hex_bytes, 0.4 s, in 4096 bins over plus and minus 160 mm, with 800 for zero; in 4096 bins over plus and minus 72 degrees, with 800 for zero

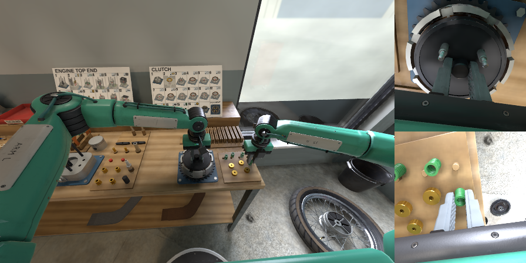R 259 519 387, 0 100 0, 100 0 4, 15. L -3 481 382, 0 100 1, -100 0 -5, 23. Base. Camera 546, 0 65 76, 100 0 0

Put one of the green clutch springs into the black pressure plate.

8007FB805800800800EF480080081A800800800E3A800800800
